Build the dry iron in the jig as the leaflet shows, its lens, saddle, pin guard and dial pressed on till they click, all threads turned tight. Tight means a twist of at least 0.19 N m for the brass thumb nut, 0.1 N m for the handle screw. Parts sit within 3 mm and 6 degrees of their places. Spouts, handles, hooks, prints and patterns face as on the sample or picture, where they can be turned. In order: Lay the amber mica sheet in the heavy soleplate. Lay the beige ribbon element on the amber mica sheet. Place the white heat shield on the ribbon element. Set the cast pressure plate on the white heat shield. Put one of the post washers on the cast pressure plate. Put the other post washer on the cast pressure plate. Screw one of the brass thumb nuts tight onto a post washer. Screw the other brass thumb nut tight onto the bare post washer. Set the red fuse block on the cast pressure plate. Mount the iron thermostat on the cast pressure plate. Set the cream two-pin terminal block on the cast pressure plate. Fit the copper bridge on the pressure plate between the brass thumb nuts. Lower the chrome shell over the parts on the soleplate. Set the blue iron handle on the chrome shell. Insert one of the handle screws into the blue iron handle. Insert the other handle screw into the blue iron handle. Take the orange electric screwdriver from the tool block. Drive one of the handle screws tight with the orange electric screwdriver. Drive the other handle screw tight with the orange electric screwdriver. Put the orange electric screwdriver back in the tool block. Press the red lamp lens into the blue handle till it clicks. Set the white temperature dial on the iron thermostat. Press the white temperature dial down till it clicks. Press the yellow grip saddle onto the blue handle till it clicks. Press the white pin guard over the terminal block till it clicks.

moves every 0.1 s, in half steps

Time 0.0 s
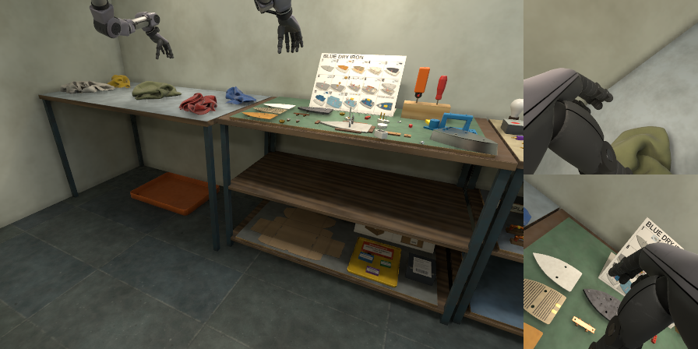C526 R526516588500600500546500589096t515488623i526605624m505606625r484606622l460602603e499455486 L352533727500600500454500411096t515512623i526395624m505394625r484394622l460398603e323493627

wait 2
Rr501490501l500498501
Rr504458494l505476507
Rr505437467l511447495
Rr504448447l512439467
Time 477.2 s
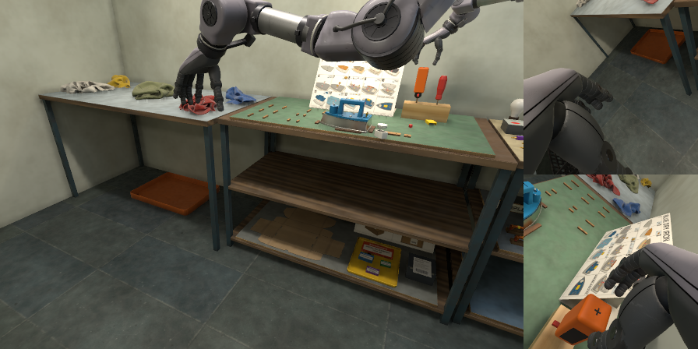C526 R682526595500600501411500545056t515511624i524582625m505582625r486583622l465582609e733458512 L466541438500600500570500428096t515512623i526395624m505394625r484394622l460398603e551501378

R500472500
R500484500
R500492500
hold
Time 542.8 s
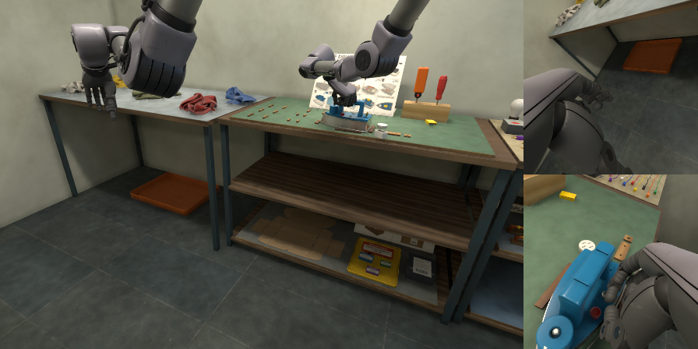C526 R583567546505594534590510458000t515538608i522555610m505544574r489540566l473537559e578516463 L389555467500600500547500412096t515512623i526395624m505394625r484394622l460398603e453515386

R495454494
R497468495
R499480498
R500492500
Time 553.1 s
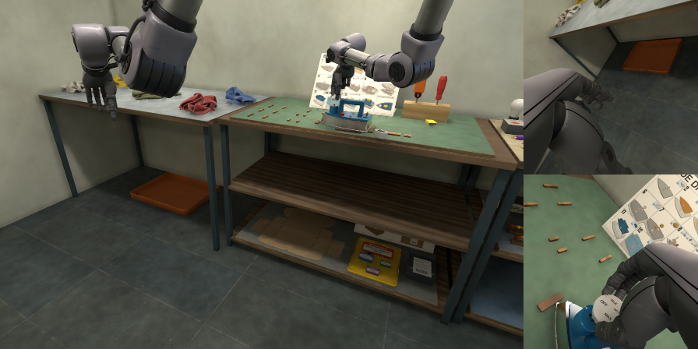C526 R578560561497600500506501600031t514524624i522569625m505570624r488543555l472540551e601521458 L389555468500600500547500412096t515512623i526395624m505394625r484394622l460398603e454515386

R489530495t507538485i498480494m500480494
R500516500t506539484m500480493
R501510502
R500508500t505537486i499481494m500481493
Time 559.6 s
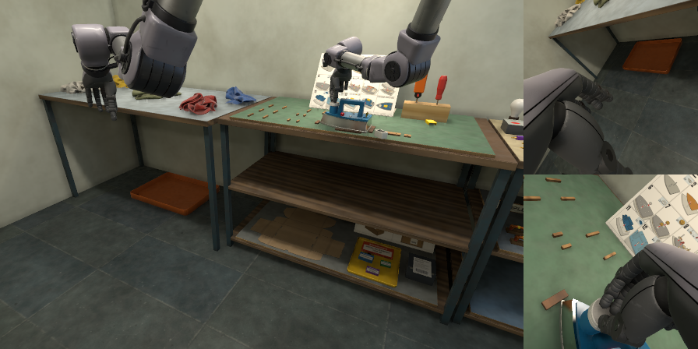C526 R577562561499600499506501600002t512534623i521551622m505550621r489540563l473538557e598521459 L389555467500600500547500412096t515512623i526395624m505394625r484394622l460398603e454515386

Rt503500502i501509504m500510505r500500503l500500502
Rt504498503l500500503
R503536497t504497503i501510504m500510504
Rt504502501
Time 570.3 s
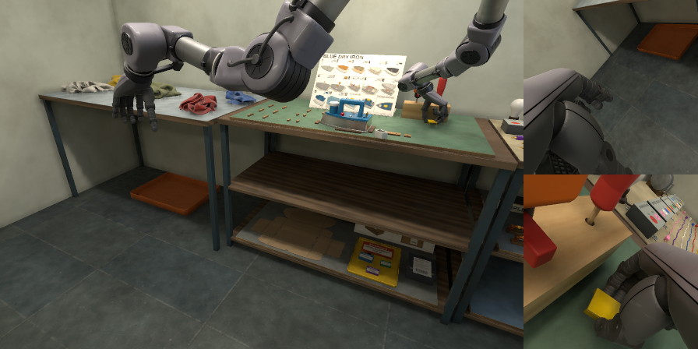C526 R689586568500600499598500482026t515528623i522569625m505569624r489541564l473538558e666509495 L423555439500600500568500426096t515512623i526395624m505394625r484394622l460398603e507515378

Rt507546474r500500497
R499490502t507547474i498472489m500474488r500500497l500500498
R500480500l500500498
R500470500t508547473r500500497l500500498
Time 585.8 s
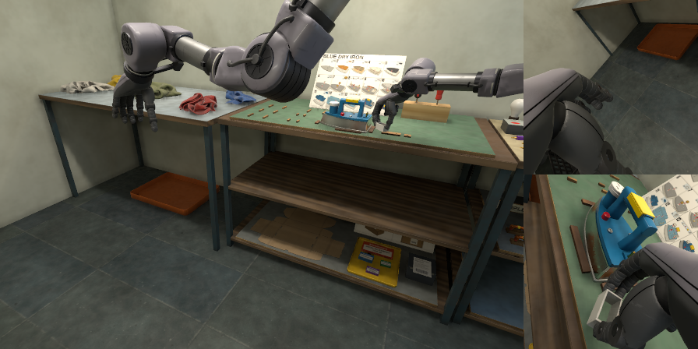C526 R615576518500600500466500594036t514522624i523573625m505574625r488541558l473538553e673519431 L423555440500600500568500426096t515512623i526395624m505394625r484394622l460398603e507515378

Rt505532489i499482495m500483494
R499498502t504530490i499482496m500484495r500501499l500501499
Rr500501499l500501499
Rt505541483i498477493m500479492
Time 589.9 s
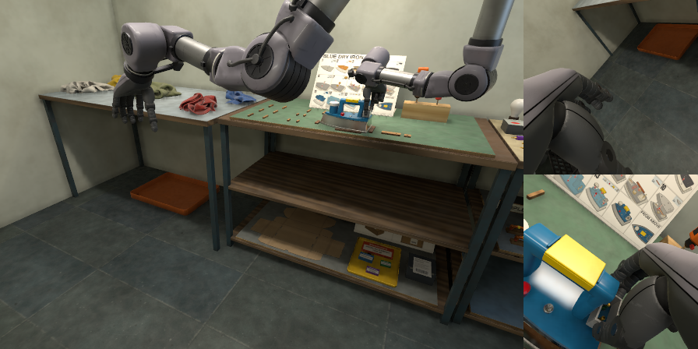C526 R608570544500600500547500589036t515522624i523573625m505573625r488543556l472540551e642529454 L423555440500600500568500426096t515512623i526395624m505394625r484394622l460398603e507515378

R499500498500502500500
R501500498500504500500
hold
R502502501500504500500
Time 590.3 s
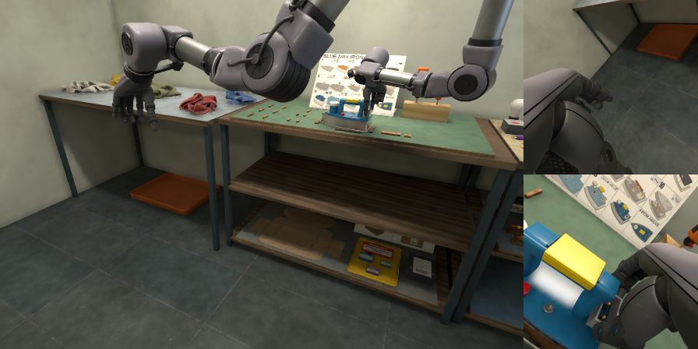C526 R608570544500600500548500588036t515522624i523573625m505573625r488543556l472540551e642529454 L423555440500600500568500426096t515512623i526395624m505394625r484394622l460398603e507515378

hold
hold
hold
R499500502
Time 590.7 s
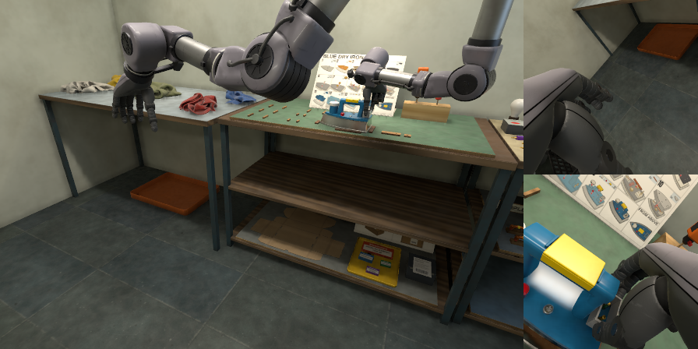C526 R608570544500600500549500587036t515522624i523573625m505573625r488543556l472540551e642529454 L423555440500600500568500426096t515512623i526395624m505394625r484394622l460398603e507515378

hold
R498502499
R498502499500498500500
hold
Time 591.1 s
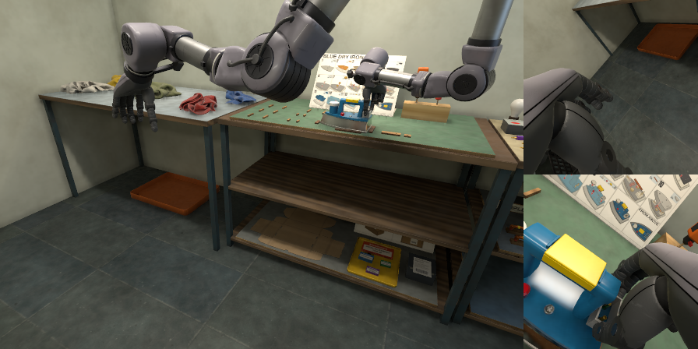C526 R608570544500600500549500587036t515522624i523573625m505573625r488543556l472540551e641529454 L423555440500600500568500426096t515512623i526395624m505394625r484394622l460398603e507515378

R501502498500498500500
hold
hold
hold
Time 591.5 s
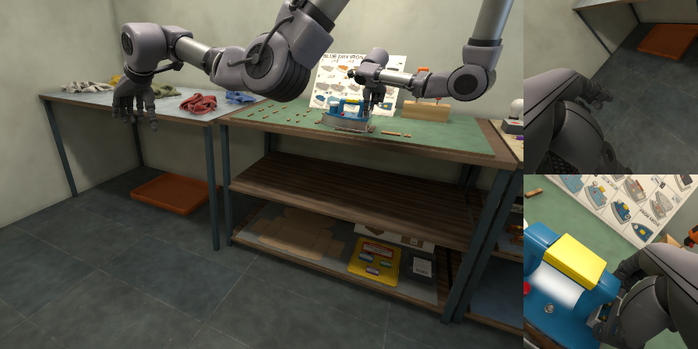C526 R608570544500600500548500588036t515522624i523573625m505573625r488543556l472540551e642529454 L423555440500600500568500426096t515512623i526395624m505394625r484394622l460398603e507515378

hold
R500506500
R500512500
R501518498
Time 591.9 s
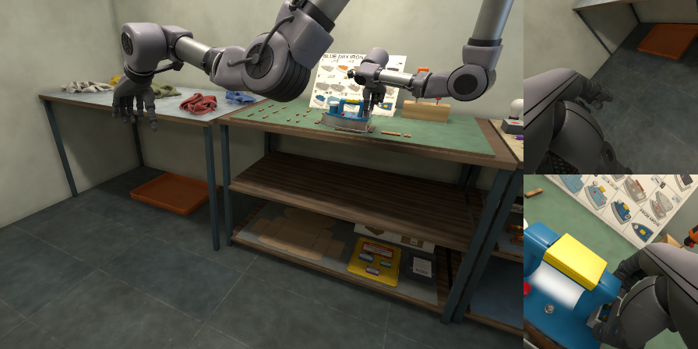C526 R608570544500600500548500588036t515522624i523573625m505573625r488543556l472540551e642529454 L423555440500600500568500426096t515512623i526395624m505394625r484394622l460398603e507515378

R501522498t505543483i498478494m500479492
R501528498t506545480i498476493m500479492
R501530496t506548478i498475492m500477491
R501534496t507549477i498475492
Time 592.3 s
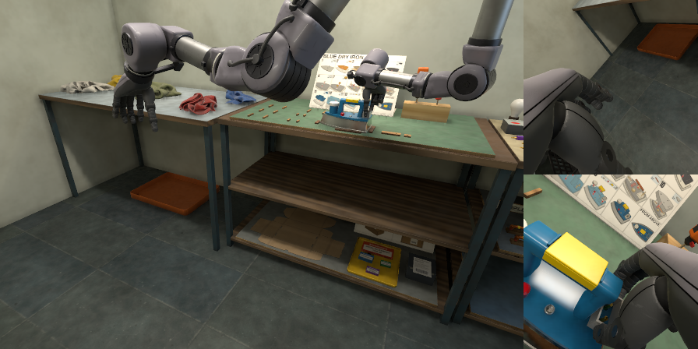C526 R608571545500600501548500588036t514520624i523572625m505572624r488543556l472540551e642529454 L424555440500600500568500426096t515512623i526395624m505394625r484394622l460398603e507515378

R501536496t508552475i498474491m500476491
R500536494t508554474m500476491
R500536494t508554473i498474491
hold
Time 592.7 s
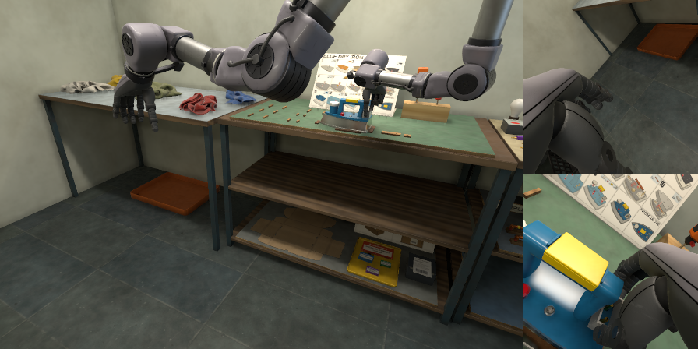C526 R608572545500600501549499587036t513519624i523570624m505570623r488543556l472540551e641529454 L424555440500600500568500426096t515512623i526395624m505394625r484394622l460398603e507515378

hold
hold
R500528494
R500520494
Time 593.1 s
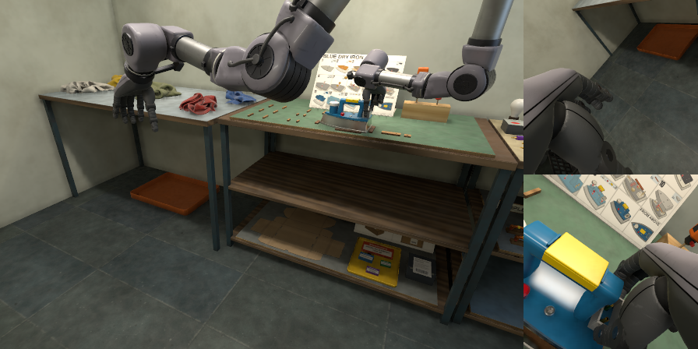C526 R608571545500600501549499587036t513519624i523570624m505570623r488543556l472540551e641529454 L424555440500600500568500426096t515512623i526395624m505394625r484394622l460398603e507515378

R500514494t508553475i498475492m500478491
R500506494
R500502494t508551476i498476492m500478491
R499500496t507549478m500478492
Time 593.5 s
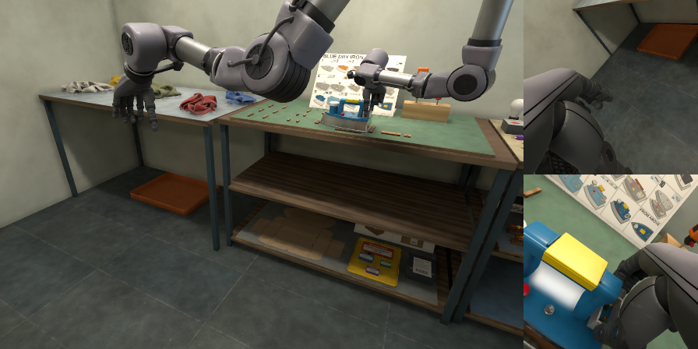C526 R608571545500600500549500587036t513520624i523571625m505572624r488543556l472540551e642529454 L423555440500600500568500426096t515512623i526395624m505394625r484394622l460398603e507515378

Rt507547480i498476493m500478492
Rt506545481i498477493m500479492
Rt506544482i498478493
R501500498t505542484i498478494m500480493
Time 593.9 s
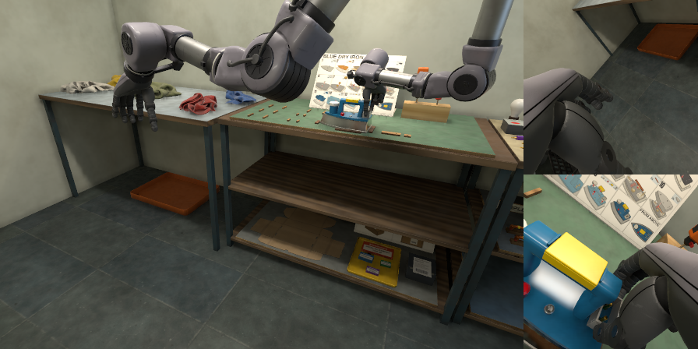C526 R608571545500600501548499588036t514521624i523572625m505572624r488543556l472540551e642529454 L423555440500600500568500426096t515512623i526395624m505394625r484394622l460398603e507515378

Rt505541484i498479494m500481493
Rt505541485
Rt504539486
R501498498
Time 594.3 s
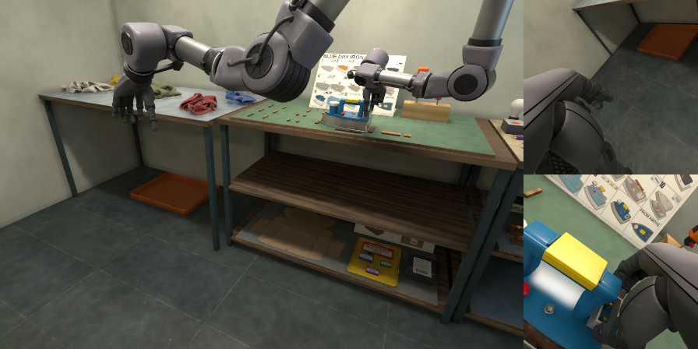C526 R608571545500600501548500588036t514521624i523572625m505572625r488543556l472540551e642529454 L423555440500600500568500426096t515512623i526395624m505394625r484394622l460398603e507515378

R501496498
hold
Rt504541485
hold
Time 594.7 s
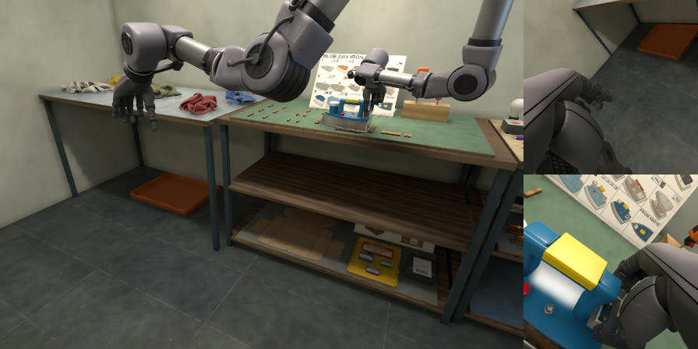C526 R608571544500600500548500588036t514521624i523572625m505572625r488543556l472540551e642529454 L423555440500600500568500426096t515512623i526395624m505394625r484394622l460398603e507515378

hold
R501498498
R501500498t503531490i499484496m500485495
Rt501511498i500495499m500495499
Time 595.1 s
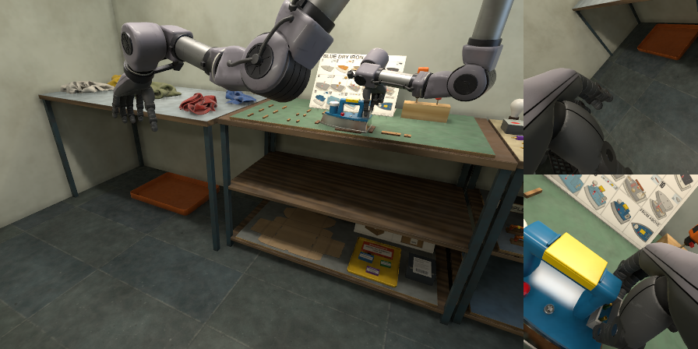C526 R608571544500600500548500588037t514520624i523572625m505572625r488543556l472540551e642529454 L423555440500600500568500426096t515512623i526395624m505394625r484394622l460398603e507515378

Rt500499500i500501500m500501500
hold
hold
Rt500499500i500501500m500500499
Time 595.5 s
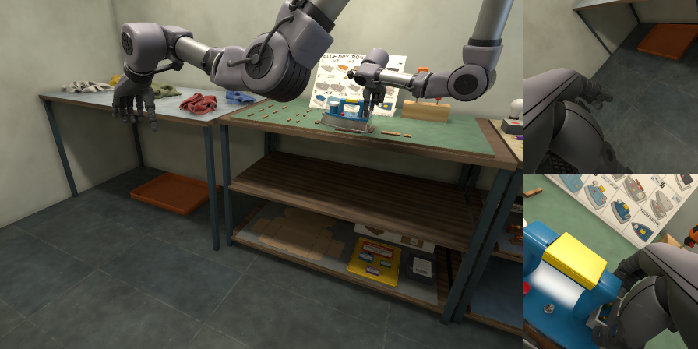C526 R608571544500600500548500588041t514518625i523574625m505574625r488543556l472540551e642529454 L423555440500600500568500426096t515512623i526395624m505394625r484394622l460398603e507515378

Rt500497500i500502500m500502500
Rt500495499i500505500m500505500r500499503l500499502
R501498498t501497500m500505501r500498506l501498505
R501482498t501500500i500502500m500502501r500498508l501497506
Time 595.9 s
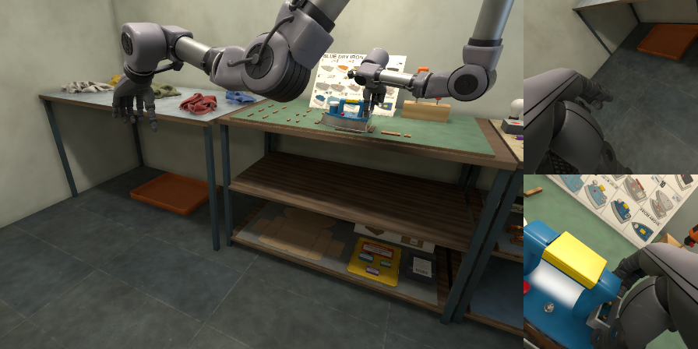C526 R608571544500600500548500588049t514515624i523578625m505579625r488541558l472539553e642529454 L423555440500600500568500426096t515512623i526395624m505394625r484394622l460398603e507515378

R502464499t501502500i500499500m500499500l500498505
R509438496i500497500r500500504l500500504
R514420494t500502500m500497500l500500503
R510418495r500500502
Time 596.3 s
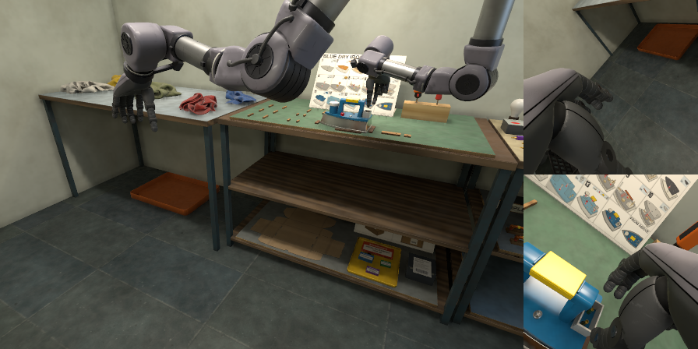C526 R609561543500600500548500588046t515516624i523577625m505578625r489540564l473538558e644529455 L423555440500600500568500426096t515512623i526395624m505394625r484394622l460398603e507515378

R502422499
R499436502
R499450502
R500468500
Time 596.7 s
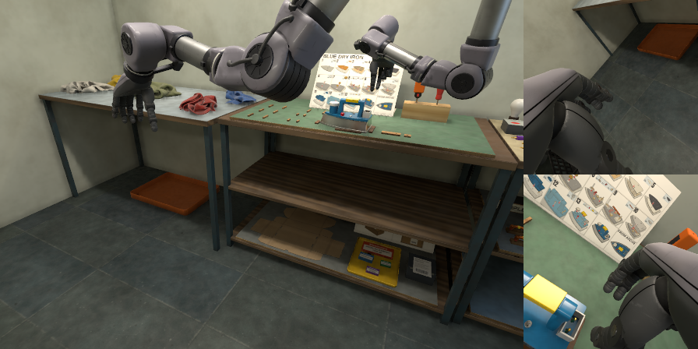C526 R610545543500600500548500588044t515517624i523576625m505576625r489540566l473537559e643528460 L423555440500600500568500426096t515512623i526395624m505394625r484394622l460398603e507515378

R500480500
R500492500
R500496500
hold
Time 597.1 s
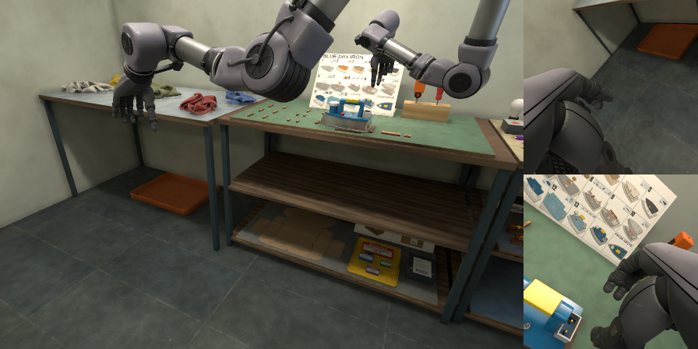C526 R610542543500600500548500588044t515517624i523576625m505576625r489540566l473537559e642528461 L423555440500600500568500426096t515512623i526395624m505394625r484394622l460398603e507515378

hold
R489500516499488502500t500501500i500498500m500498500
R480500534498474506500t500505500i500495500m500494500
R470500552498458508500t500508500i499492500m500491500
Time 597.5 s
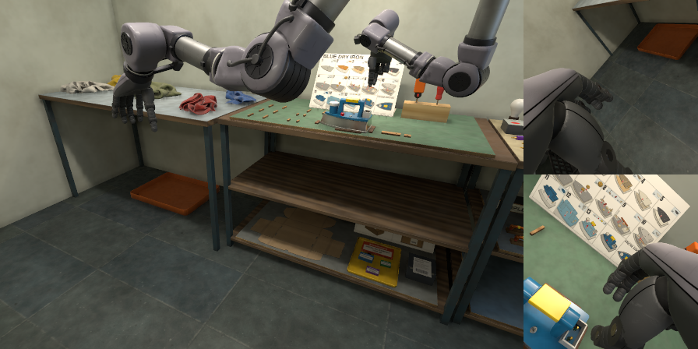C526 R607542547497600499537502593038t515520624i523573625m505572625r489540566l473537559e643528464 L423555439500600500568500426096t515512623i526395624m505394625r484394622l460398603e507515378

R466500561497444510500t500511500i499490500m500490500
R462502564497434512500t500511500i499489500m500492500
R464508560494428513500t500506500i500495500m500494500
R468524553496426513500t500504500i500495500m500496500
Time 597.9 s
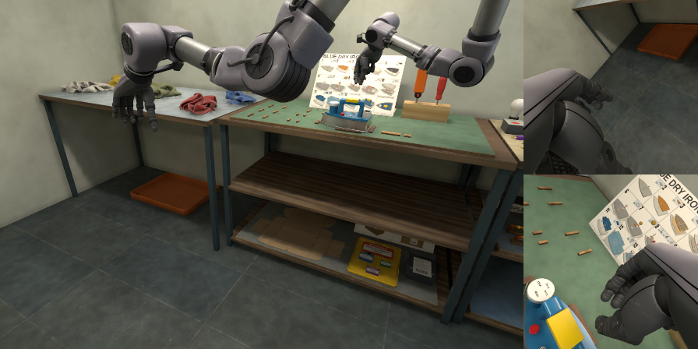C526 R599544560492599492489507599017t515531624i522563625m505562626r489540566l473537559e654522478 L423555440500600500568500426096t515512623i526395624m505394625r484394622l460398603e507515378

R473542544495426515500t500499500i500499500m500499500
R480556534495426515500t501512496i499492498m500494497r500500499l500500499
R486560527495426515500t500501500i500499500m500499500r500499500l500501500
R489566522495426515500t501506498i500497499m500497499
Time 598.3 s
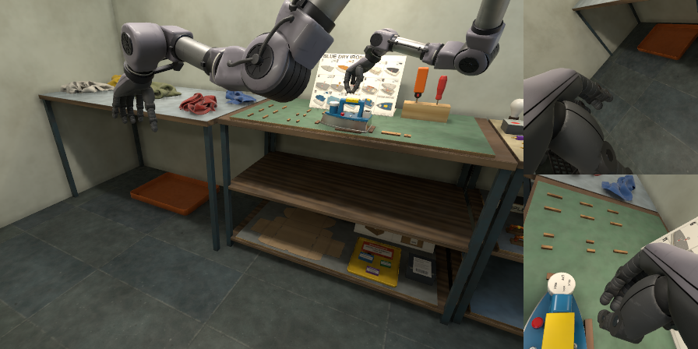C526 R595555566489598483439507579007t515536623i521558625m505559624r489540566l473538559e662515488 L424555440500600500568500426096t515512623i526395624m505394625r484394622l460398603e507515378

R491566518496432513500t501514495i499493497m500493497r500500498l500500498
R491564516497438512500t500498501i500502500m500501500r500501500l500499500
R491560516497446512500r500500501
R492552514497456510500
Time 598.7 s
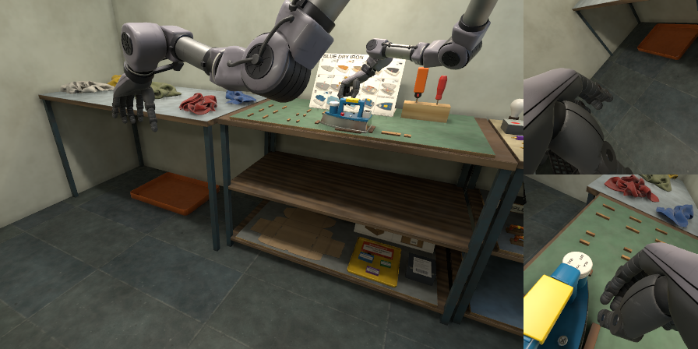C526 R593568570490596476412502547008t515536624i522559625m505559624r489540566l473537559e655511497 L423555440500600500568500426096t515512623i526395624m505394625r484394622l460398603e507515378

R493544510498466506500i500502501m500502501
R494530505501478504500
R497518503501488502500
R501512502500492500500
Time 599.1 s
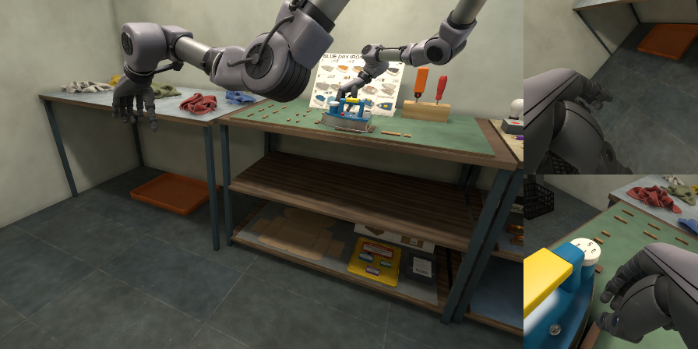C526 R593574571490596474406500533011t515534624i522560625m505560625r489540566l473537559e646509503 L424555439500600500568500426096t515512623i526395624m505394625r484394622l460398603e507515378

hold
hold
hold
hold
hold
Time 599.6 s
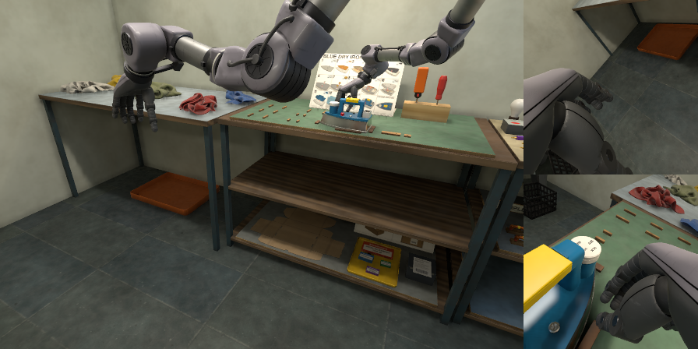C526 R593574571491596474405500532011t515534624i522560625m505560625r489540566l473537559e644508504 L423555440500600500568500426096t515512623i526395624m505394625r484394622l460398603e507515378

R498512499
R499524498
R499530498
R499530496
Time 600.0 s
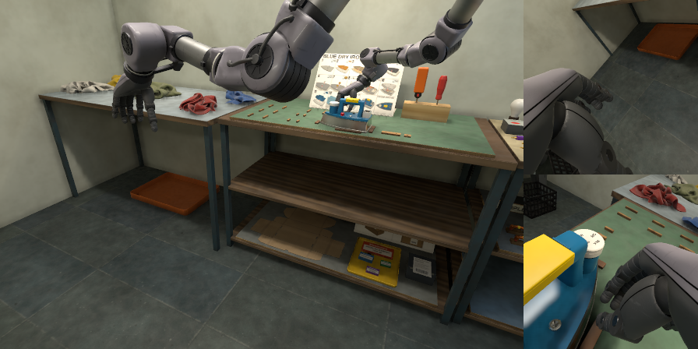C526 R592578571491596474405500533011t515534624i522560625m505560625r489540566l473537559e642508504 L423555439500600500568500426096t515512623i526395624m505394625r484394622l460398603e507515378

R497524495
R495514494
R496506493
R496502491
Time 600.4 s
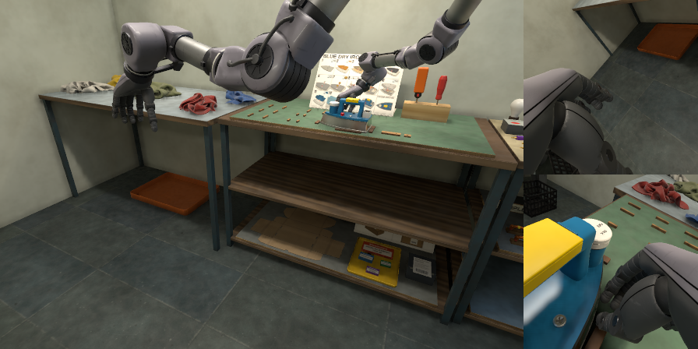C526 R592582569491596474405500533011t515534624i522560625m505560625r489540566l473537559e640509504 L423555440500600500568500426096t515512623i526395624m505394625r484394622l460398603e507515378

R496500491
R496500493
R495502488
R494504486
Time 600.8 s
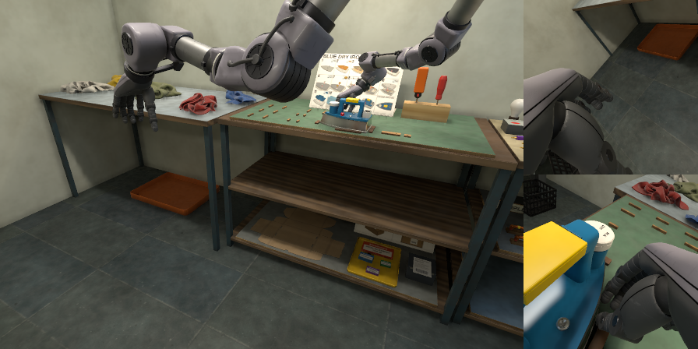C526 R591582569491596475406500533011t515534624i522560625m505560625r489540566l473537559e641510502 L424555440500600500568500426096t515512623i526395624m505394625r484394622l460398603e507515378

R492504483
hold
R499504489
R503504497
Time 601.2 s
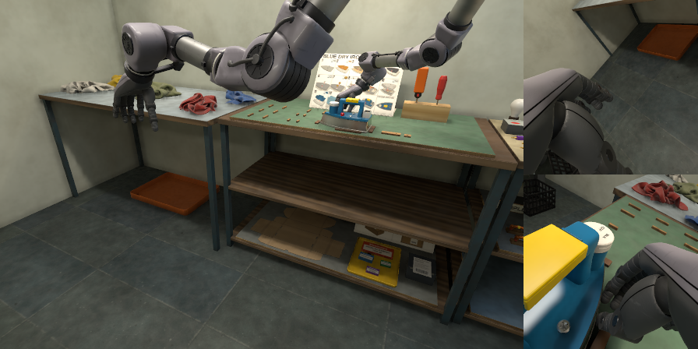C526 R591581569491596475406500533011t515534624i522560625m505560625r489540566l473537559e642510502 L424555440500600500568500426096t515512623i526395624m505394625r484394622l460398603e507515378

R507500504i500501500
R511494512
R509478513
R505464510
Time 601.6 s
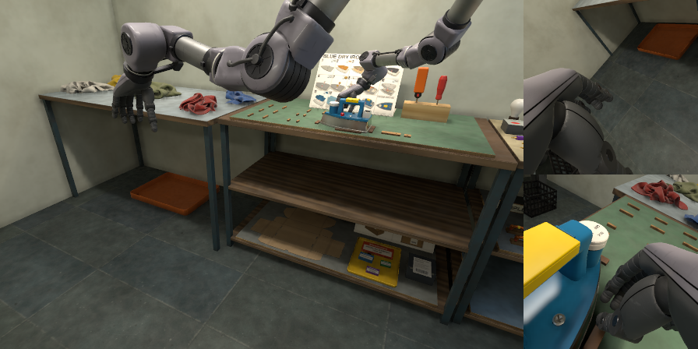C526 R592580570491596474405500533012t515534624i522561625m505560625r489540566l473537559e642508504 L423555439500600500568500426096t515512623i526395624m505394625r484394622l460398603e507515377

R501468504
R501480502i500499500
R500492500
R500496500
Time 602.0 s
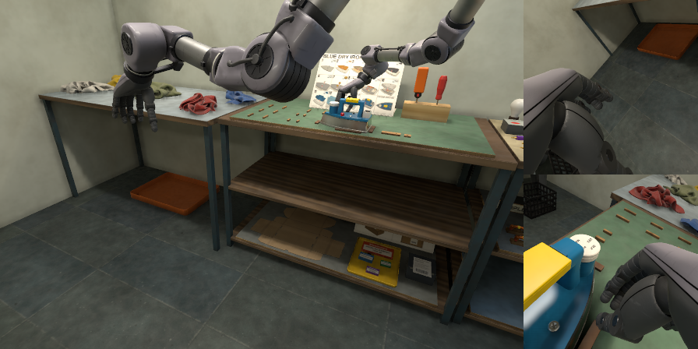C526 R593575571491596474405500533011t515534624i522560625m505560625r489540566l473537559e644508504 L423555440500600500568500426096t515512623i526395624m505394625r484394622l460398603e507515378

R500498500
hold
hold
hold
R500480500
